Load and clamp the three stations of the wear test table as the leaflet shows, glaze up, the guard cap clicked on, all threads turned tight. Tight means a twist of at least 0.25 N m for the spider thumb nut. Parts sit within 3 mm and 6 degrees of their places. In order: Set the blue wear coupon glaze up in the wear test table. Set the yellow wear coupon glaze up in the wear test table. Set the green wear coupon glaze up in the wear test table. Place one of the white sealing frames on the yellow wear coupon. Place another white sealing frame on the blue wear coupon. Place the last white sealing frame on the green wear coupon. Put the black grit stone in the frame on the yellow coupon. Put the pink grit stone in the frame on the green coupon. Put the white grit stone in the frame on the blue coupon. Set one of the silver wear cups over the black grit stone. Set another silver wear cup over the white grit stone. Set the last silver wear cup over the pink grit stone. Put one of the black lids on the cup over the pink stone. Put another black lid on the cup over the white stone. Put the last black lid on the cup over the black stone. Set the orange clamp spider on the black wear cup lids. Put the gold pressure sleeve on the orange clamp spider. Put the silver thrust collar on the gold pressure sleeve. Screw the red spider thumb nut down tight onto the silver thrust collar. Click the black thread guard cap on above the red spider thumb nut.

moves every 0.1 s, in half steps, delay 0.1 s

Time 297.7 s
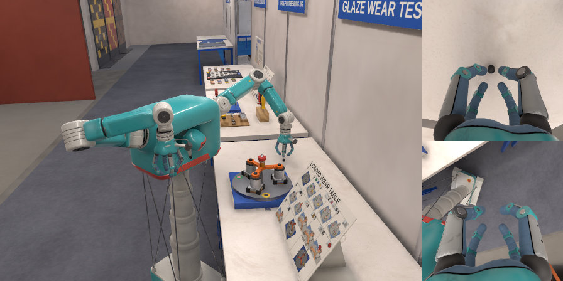C523 R456643522500600500408500460038t500474623i526500623m500526623r475500623e385604514 L595714700500600500470500405031t500522623i522500623m500478623r478500623e557613740

L501518506
L502536510
L500536508
L501528504
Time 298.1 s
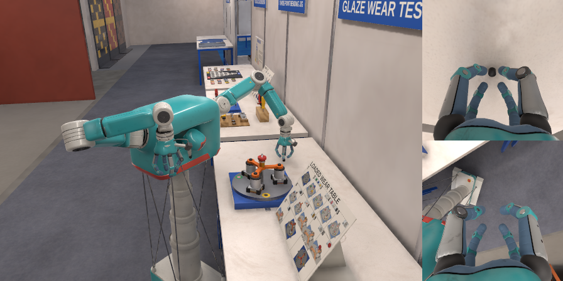C523 R456643522500600500408500460038t500474623i526500623m500526623r475500623e385604514 L595719701500600500470500405031t500522623i522500623m500478623r478500623e558615739

L498520500
L498514500t500495500i496500500m500504500r505500500
L500510502i495500500m500505500
L500506502t500498499i498500499m500502499r502500499
